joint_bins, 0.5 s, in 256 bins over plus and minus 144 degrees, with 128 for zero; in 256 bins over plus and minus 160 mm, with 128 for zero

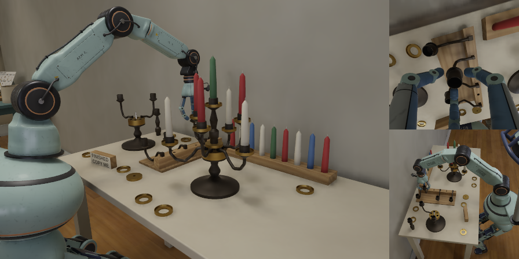R joints 19 36 73 0 61 131, 546 -205 879, -2 -6 -100, -86 -51 5, 46, tips 0 -31 146, 27 15 147, -27 16 147. Torso joints 189. Base. Camera -556 -895 1172, 82 51 -26, 52 -85 -3

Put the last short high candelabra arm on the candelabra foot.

128 128 128 128 128 128 65 128 131 128 125 127 128 132 126 128 128 128 128 128
